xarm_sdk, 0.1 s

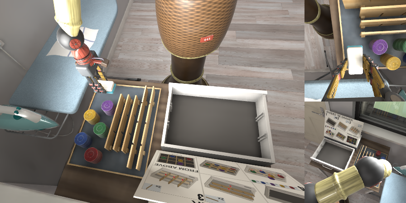R 265 -528 92, 0 1 -100, 92 -40 -1, 49. Camera 773 -332 728, -49 1 -87, 22 97 -11
arm.set_servo_cartesian([265.4, -528.3, 92.0, -179.6, -0.7, 66.7])
arm.set_gripper_position(314)

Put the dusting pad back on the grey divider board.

arm.set_servo_cartesian([265.4, -527.8, 58.2, -179.7, -0.1, 66.7])
arm.set_gripper_position(254)
